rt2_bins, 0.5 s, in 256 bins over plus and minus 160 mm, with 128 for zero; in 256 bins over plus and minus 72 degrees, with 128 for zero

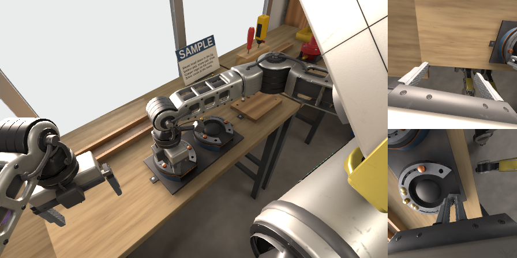R 397 126 71, 0 0 -100, -100 -1 0, 13. L 361 343 167, 0 0 -100, -3 -100 0, 110. Base. Camera 62 246 582, 60 -35 -72, -56 -83 -6

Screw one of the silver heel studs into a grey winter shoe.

0 128 128 128 128 128 29 255 128 128 128 128 128 128 0 128 128 128
